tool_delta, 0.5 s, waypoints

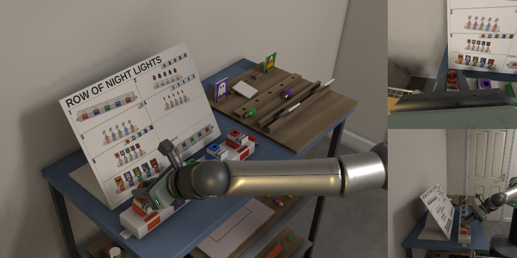R -123 737 739, -70 56 44, 53 0 85, 23. Base. Camera 1703, 0 61 80, 100 0 0

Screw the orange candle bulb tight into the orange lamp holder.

R498500502506500496507 B500500500
